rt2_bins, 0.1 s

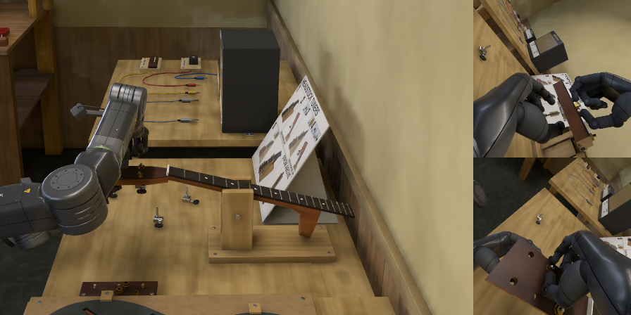R 510 48 193, 0 -1 -100, 17 99 -1, 7, tips 17 31 106, 18 63 108, 6 43 74, -10 41 66, -22 39 59. L 490 54 157, 94 -22 26, -23 -97 0, 19, tips 15 -23 124, 15 -71 126, 7 -43 72, -10 -41 61, -22 -40 57. Base. Camera 295 -1468 865, 28 88 -39, 96 -30 2

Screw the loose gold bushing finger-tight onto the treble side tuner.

0 128 129 128 128 128 173 240 129 129 128 128 128 128 128 128 128 128 128 128 128 128 128 130 130 122 130 135 113 200 128 128 128 128 128 128 127 128 129 128 128 128 128 128 128 128 128 128
